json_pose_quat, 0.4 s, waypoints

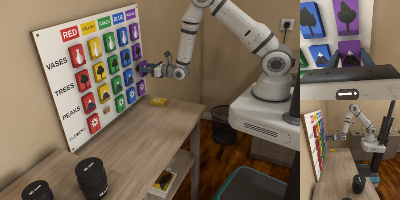R 675 159 980, 98 19 0, 19 -98 0, 55. Camera -200 1028 1436, 62 -63 -47, -74 -66 -9
{"arm": {"position": [0.675, 0.159, 0.980], "rotation": [0.065, -0.704, -0.067, -0.704], "gripper": 0.055}}

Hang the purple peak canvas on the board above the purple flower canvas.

{"arm": {"position": [0.685, 0.161, 0.980], "gripper": 0.054}}
